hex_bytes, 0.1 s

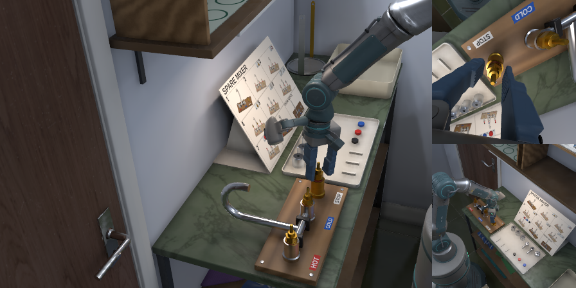R 196 831 1091, -6 100 -2, -94 -6 -34, 38. Base. Camera 924, -4 55 84, 100 8 0

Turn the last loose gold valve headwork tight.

8247F87FE806826537942800800800
